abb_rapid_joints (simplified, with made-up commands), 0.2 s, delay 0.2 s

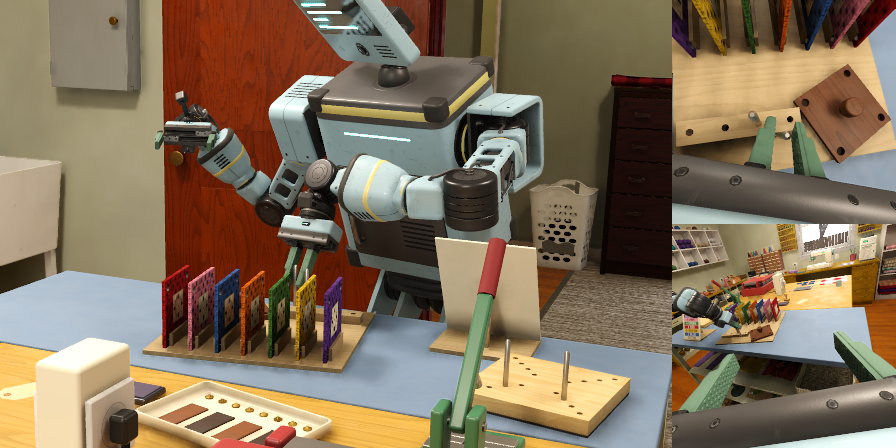R joints -5 33 81 123 -54 87 -41, 257 -479 260, 77 62 -17, 63 -78 1, 110. L joints 102 22 -90 115 -134 96 96, 495 55 74, 55 6 -83, 10 -100 -1, 20. Torso joints 437. Base. Camera 1864 1159 548, -79 -58 -20, -60 80 2
T_ROB_R: MoveAbsJ [-4.7,33.1,81.3,123.2,-54.2,87.2,-40.8], v10, fine, tool0;
T_ROB_R: g_MoveTo 110.0;
T_ROB_L: MoveAbsJ [101.8,22.2,-89.8,115.2,-134.5,95.9,96.2], v10, fine, tool0;
T_ROB_L: g_MoveTo 19.8;
Set_torso [437.2];
Set_base [0.0,0.0,0.0];

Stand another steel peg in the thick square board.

T_ROB_L: MoveAbsJ [101.8,22.2,-89.8,115.2,-134.5,95.8,96.2], v10, fine, tool0;
T_ROB_L: g_MoveTo 0.0;
Set_base [-0.1,0.0,0.0];
